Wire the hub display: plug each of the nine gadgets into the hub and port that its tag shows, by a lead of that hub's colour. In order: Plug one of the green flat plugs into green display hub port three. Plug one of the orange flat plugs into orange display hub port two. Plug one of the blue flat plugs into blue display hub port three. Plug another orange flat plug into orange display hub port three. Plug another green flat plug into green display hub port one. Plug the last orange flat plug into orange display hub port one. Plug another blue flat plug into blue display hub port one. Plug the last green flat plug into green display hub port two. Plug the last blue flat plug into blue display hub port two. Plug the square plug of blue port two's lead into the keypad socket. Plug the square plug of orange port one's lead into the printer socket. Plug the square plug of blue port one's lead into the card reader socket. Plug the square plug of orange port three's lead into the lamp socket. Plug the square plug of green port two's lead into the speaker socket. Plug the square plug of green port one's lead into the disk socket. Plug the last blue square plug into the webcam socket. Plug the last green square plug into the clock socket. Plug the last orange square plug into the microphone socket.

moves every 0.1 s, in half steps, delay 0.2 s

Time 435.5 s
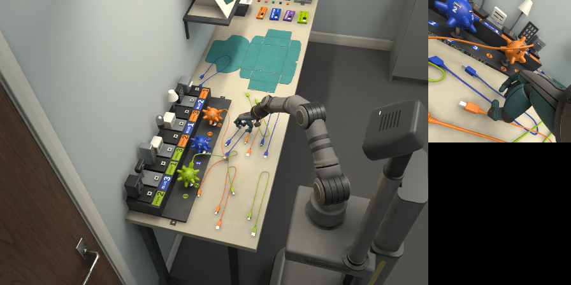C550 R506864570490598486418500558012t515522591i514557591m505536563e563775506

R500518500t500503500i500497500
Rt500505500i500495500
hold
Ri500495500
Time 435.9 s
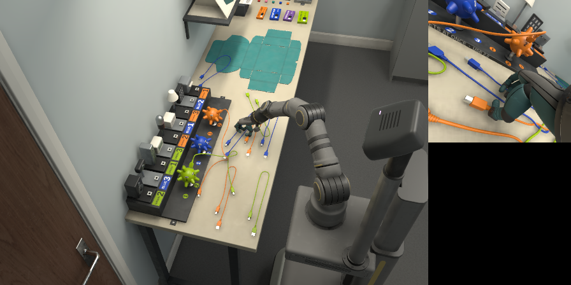C550 R506870570489598486419500559010t514523590i514556591m505536563e563778508

Ri500495500
Ri500495500
Rt500502500i500495500
Rt500502500i500495500
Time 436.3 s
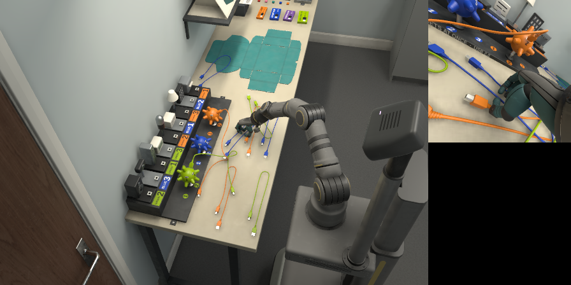C550 R506871570489598486419500559004t514527590i515550592m505536563e563778508

Rt500503500i501495500
Rt500504500i501495499
Rt500504500i501495499
Rt500504500
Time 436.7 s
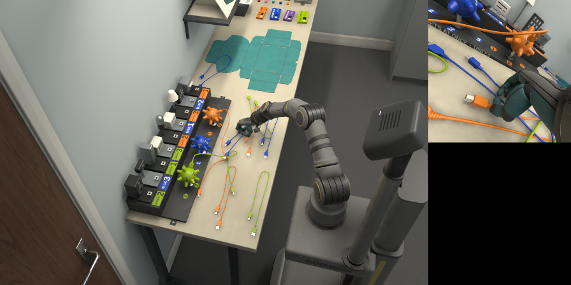C550 R506871570489598486419500559000t515529590i516545592m505536563e563778508

Rt500504500i501495498
Rt500502499i500497498m500500499
Rt501506497i501494496m500500498
Rt501508496i501492495m500500497
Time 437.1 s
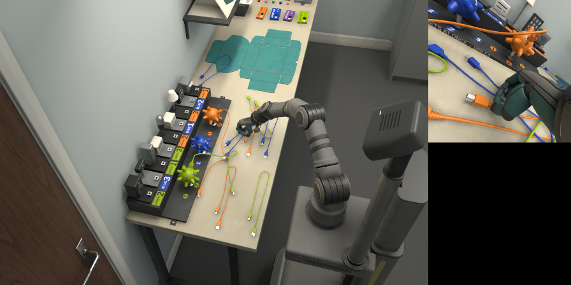C550 R506871570489598486419500559000t515531591i516543592m505536563e563778508

Ri501492495m500500497
R500496503m500500497
R501488512m500500497
R510488535
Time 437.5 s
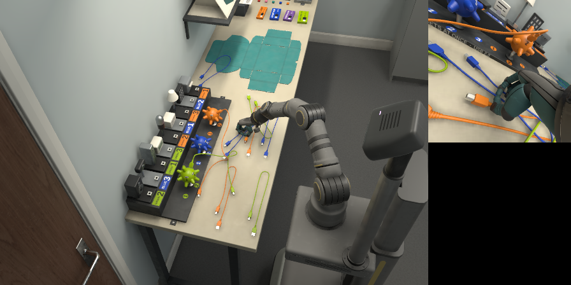C550 R506871570489598486419500559000t515531590i517542592m505536560e563778508

R520490557m500500497
R529494573
R532496581m500500497
R531498584
